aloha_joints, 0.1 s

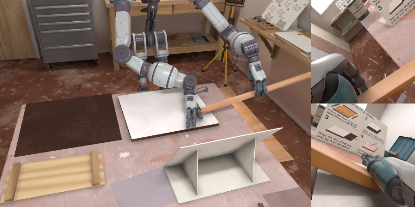R joints 59 14 -71 74 -22 -75 101, 817 -6 726, 44 -8 -89, 79 -44 43, 34, tips 71 129 91, 37 177 119, 6 189 125. L joints 46 38 -23 92 24 -71 17, 790 385 867, 3 17 -99, -100 1 -3, 28, tips 22 -32 153, 30 -81 154, 6 -81 154. Torso joints 512. Base. Camera 1863 -551 1678, -78 24 -57, 28 96 2
[0.809, 0.663, -0.395, 1.614, 0.421, -1.231, 0.304, 0.23, 0.022, -0.032, 0.153, 0.030, -0.081, 0.154, 0.006, -0.081, 0.154, 1.023, 0.247, -1.233, 1.296, -0.376, -1.306, 1.770, 0.29, 0.071, 0.129, 0.091, 0.037, 0.177, 0.119, 0.006, 0.189, 0.125, 0.512, 0.000, 0.000, 0.000]

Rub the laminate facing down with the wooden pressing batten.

[0.809, 0.712, -0.360, 1.564, 0.486, -1.184, 0.249, 0.11, 0.028, -0.060, 0.144, 0.029, -0.064, 0.149, 0.006, -0.071, 0.150, 1.040, 0.107, -1.298, 1.121, -0.451, -1.341, 1.793, 0.30, 0.076, 0.126, 0.092, 0.037, 0.177, 0.120, 0.006, 0.189, 0.126, 0.510, 0.000, 0.000, 0.000]
